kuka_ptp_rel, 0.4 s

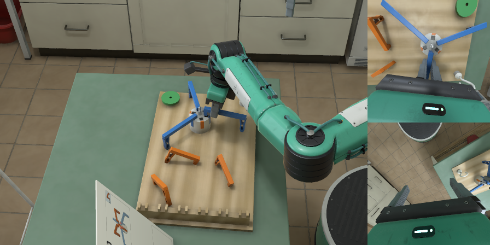R joints 106 17 -85 100 -73 96 -95, 497 20 1118, 0 0 -100, 0 100 0, 110. L joints 85 58 -89 103 80 -83 -129, 608 342 927, 14 2 -99, 11 -99 -1, 11. Torso joints 613. Camera 193 1358 2032, 31 -62 -72, -90 -42 -3

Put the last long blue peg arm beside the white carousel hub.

R: PTP_REL {A1 -0.03, A2 -0.04, A3 -0.03, A4 -0.07, A5 -0.03, A6 -0.01, A7 -0.04}
L: PTP_REL {A1 -0.08, A2 -0.13, A3 -2.01, A4 -0.27, A5 -0.50, A6 2.01, A7 0.23}
L: GRIP(0.0)
